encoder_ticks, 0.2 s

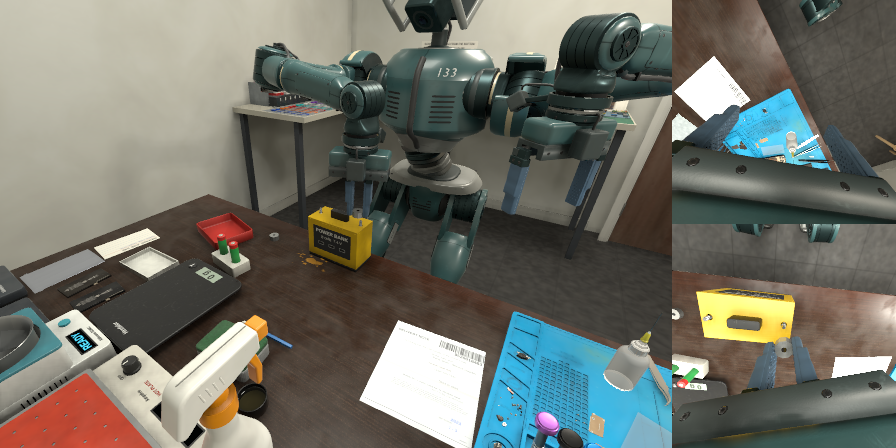R joints 101 10 -100 90 -79 82 -121, 437 21 146, 0 0 -100, -33 95 0, 21. L joints 127 67 -115 111 -74 94 -89, 401 323 231, 0 -1 -100, -76 65 -1, 110. Torso joints 309. Base. Camera 950 316 436, -72 -49 -48, -57 82 0
3196,2167,913,3068,1147,2986,666,21,3494,2813,743,3312,1211,3119,1032,110,309,0,0,2048

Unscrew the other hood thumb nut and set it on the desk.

3194,2148,898,3010,1155,2979,924,10,3494,2813,743,3312,1211,3119,1032,110,309,0,0,2048
